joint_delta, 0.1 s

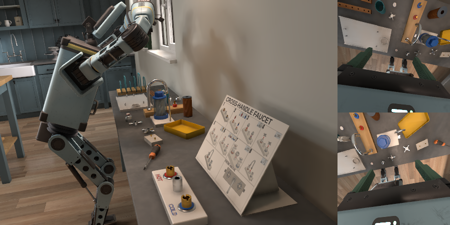R joints 145 34 -75 97 122 -116 75, 404 -156 452, -1 0 -100, 0 -100 0, 110. L joints 143 36 -78 95 -62 115 -112, 433 182 438, 0 0 -100, 0 -100 0, 110. Torso joints 425. Base. Camera 140 -1788 570, 20 94 -29, 97 -23 -7

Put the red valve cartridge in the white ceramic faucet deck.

R500502501502500500500500 L501499500500501500502500 B506506503
